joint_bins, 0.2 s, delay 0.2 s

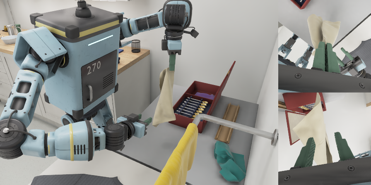R joints 58 57 -72 108 141 -39 -86, 389 -105 208, 1 96 -27, -100 1 -1, 40. L joints 115 16 -85 86 105 -101 -77, 442 37 398, -1 1 -100, 50 -87 -1, 2. Torso joints 511. Base. Camera 747 -718 750, -45 73 -50, 86 51 -2

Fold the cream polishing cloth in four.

128 128 128 128 128 128 128 93 128 128 128 128 128 128 136 0 128 128 128 128
